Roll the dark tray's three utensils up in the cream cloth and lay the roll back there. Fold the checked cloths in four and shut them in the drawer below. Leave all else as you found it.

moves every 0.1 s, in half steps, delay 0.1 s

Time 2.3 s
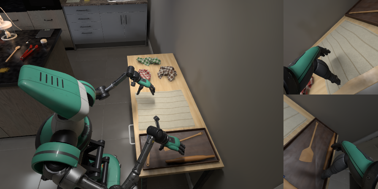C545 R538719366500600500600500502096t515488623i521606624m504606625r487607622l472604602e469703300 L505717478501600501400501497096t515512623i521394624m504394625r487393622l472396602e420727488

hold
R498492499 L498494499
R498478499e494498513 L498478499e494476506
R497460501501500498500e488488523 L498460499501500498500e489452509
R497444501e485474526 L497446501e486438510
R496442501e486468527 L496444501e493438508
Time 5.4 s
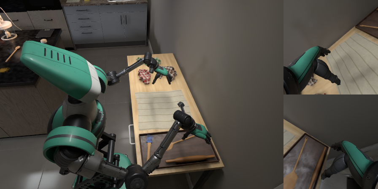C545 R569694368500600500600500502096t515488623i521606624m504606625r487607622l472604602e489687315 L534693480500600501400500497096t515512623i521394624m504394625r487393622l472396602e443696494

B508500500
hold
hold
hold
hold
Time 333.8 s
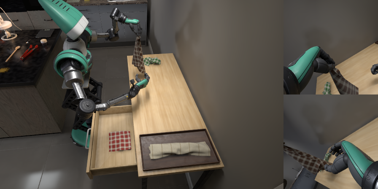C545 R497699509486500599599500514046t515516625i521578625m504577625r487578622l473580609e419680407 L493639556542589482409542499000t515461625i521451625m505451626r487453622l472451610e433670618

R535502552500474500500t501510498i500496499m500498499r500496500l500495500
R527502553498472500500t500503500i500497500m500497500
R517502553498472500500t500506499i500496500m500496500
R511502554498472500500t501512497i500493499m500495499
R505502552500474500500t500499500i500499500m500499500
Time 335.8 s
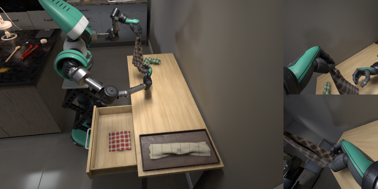C545 R499701540438500579579500562024t515527624i521566625m504566625r487567622l473569609e447682436 L493639556542589482409542499000t515461625i521451625m505451626r487453622l472451610e433670618

R485500517
R483500519
R483500521
R483498521
R485500519
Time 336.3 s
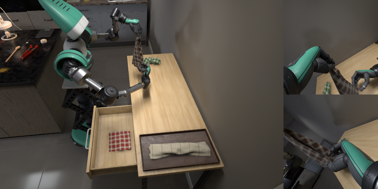C545 R495701544438500579579500562024t515527624i521566625m504566625r487567622l473569609e447682436 L493639556542589482409542499000t515461625i521451625m505451626r487453622l472451610e433670618

R489500513500500498500
R494500506
hold
hold
Rt500505500i500495500m500495500r500494500l500495500
hold
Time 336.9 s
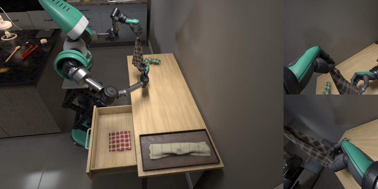C545 R494701547438500579579499562024t515527624i521566625m504566625r487567622l473569609e447683436 L493639556542589482409542499000t515461625i521451625m505451626r487453622l472451610e433670618

Rt500505500m500495500r500494500l500495500
Rt500504500i500495500m500495500r500494500l500494500
Rt500504500i500495500m500495500r500494500l500494500
Rt500504500i500495500m500495500r500494500l500494500
Rt500504500i500495500m500494500r500494500l500494500
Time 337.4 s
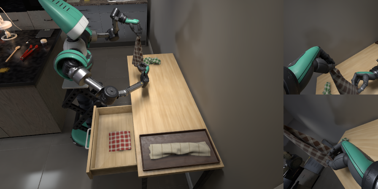C545 R494701546438500579579499562008t515535624i521558625m504558626r487557622l472560610e447683436 L493639556542589482409542499000t515461625i521451625m505451626r487453622l472451610e433670618

Rt500504500i500495500m500494500r500495500l500494500
Rt500504500i500495500m500495500
Rt500505500i500494500m500494500r500494499l500494500
Rt500505500i500494499m500495500
Rt500507499i500494498
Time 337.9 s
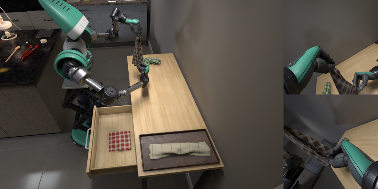C545 R494701546438500579579499562000t515538625i521553626m504551626r487551622l472553610e447683436 L493639556542589482409542499000t515461625i521451625m505451626r487453622l472451610e433670618

Rt500507499i500495499l501498499
Rt501514495i499492497m501496497
Rt502523491i498487495m501493496
Rt503529487i498482493m501491495
Rt503529487
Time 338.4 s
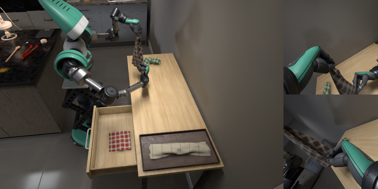C545 R494701546438500579579499562000t515540625i520552626m504548626r487547621l473549609e447683436 L493639556542589482409542499000t515461625i521451625m505451626r487453622l472451610e433670618

hold
hold
hold
hold
hold
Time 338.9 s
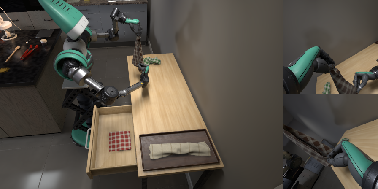C545 R494701546438500579579499562000t514540625i520551626m503547625r487547621l473549609e447683436 L493639556542589482409542499000t515461625i521451625m505451626r487453622l472451610e433670618

hold
hold
hold
hold
R499496490496504498500 L498500502498500502500
R497490478492510496500 L498502502494500502500
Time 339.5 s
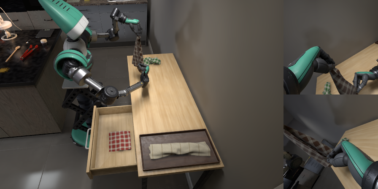C545 R494701546438500579579499562000t514540625i520551626m503547625r487547621l473549609e447683436 L493639556541589481409542499000t515461625i521451625m505451626r487453622l472451610e433670618

R496484466488518495500 L498502502490498505500
R494480458488522493500 L498502504486498507500
R496478454486522491500 L498504504486500507500
R496480456486522491500e471454443 L500506506486500507500
R496480456486522491500e473446447 L500504506486498505500
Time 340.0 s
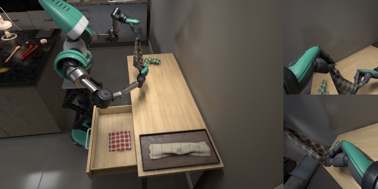C545 R493698537453513587588500547000t514540625i520551626m503547625r487547621l473549609e441676424 L493640556538589473407538494000t515461625i521451625m505451626r487453622l472451610e432673618

R494482456484522491500e469446452 L500504506486498505500
R494482456484522493500e468452458 L498504504486500507500
R496480458486522493500e468450462 L498502504486500507500
R496486466490518493500 L498506504488498505500
R497488476492512494500 L500502502492498502500
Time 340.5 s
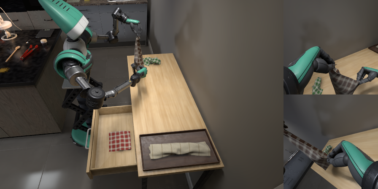C545 R493694526473528592596498529000t514540625i520551626m503547625r487547621l473549609e434663411 L493641557534586462406532489000t515461625i521451625m505451626r487453622l472451610e431676618

L500502502496500502500
R500498496 L500500500
hold
R500500500
hold
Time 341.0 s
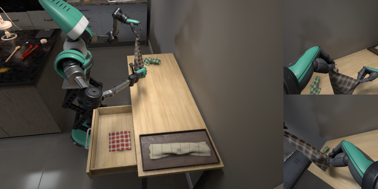C545 R493693524477531592597498525000t514540625i520551626m503547625r487547621l473549609e431660409 L493641557533585460406531488000t515461625i521451625m505451626r487453622l472451610e430677618

hold
hold
hold
hold
hold
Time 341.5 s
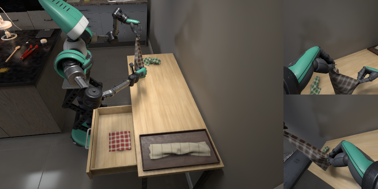C545 R493693524476531592597498525000t514540625i520551626m503547625r487547621l473549609e431660409 L493641557533585460406531488000t515461625i521451625m505451626r487453622l472451610e431677618

hold
hold
hold
hold
hold
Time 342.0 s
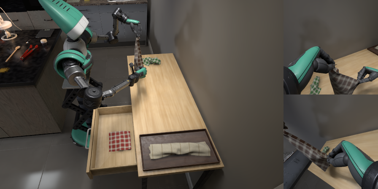C545 R493693524476531592597498525000t514540625i520551626m503547625r487547621l473549609e431660409 L493641557533585460406531488000t515461625i521451625m505451626r487453622l472451610e431677618

hold
hold
hold
hold
hold
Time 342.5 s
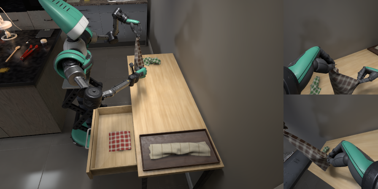C545 R493693524476531592597498525000t514540625i520551626m503547625r487547621l473549609e431660409 L493641557533585460406531488000t515461625i521451625m505451626r487453622l472451610e431677618

hold
hold
hold
hold
hold
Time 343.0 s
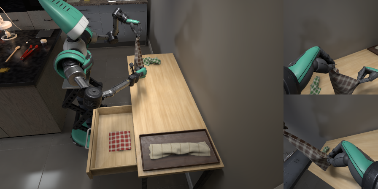C545 R493693524476531592597498525000t514540625i520551626m503547625r487547621l473549609e431660409 L493641557533585460406531488000t515461625i521451625m505451626r487453622l472451610e431677618

hold
hold
hold
R502492492494504498500 L498502504494500500500
R503484482490508495500 L497504510486500503500
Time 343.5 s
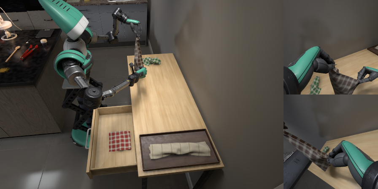C545 R493693524477531592597498525000t514540625i520551626m503547625r487547621l473549609e431660409 L493641557533585459406531488000t515461625i521451625m505451626r487453622l472451610e431677618

R504474470484514493500 L497508514480502505500
R504470466482516493500 L495512514476502507500
R506464462480518491500 L497516512472502507500
R506466462480516491500 L497518510472502507500
R506470470482514493500e478432499 L498516506478502507500
